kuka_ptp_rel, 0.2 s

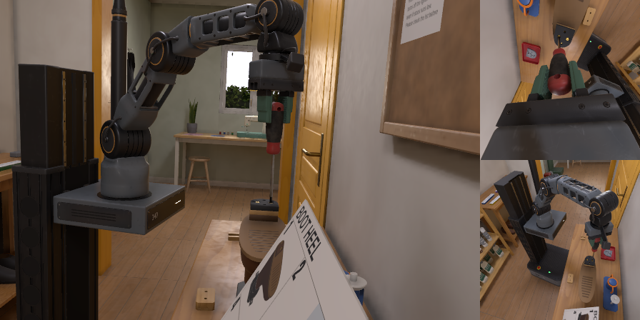R joints 30 35 52 0 92 23, 532 -276 369, 1 0 -100, -80 -60 -1, 31. Torso joints 505. Base. Camera 637 -1035 390, -21 97 -14, 97 22 5

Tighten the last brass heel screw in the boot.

GRIP(21.3)
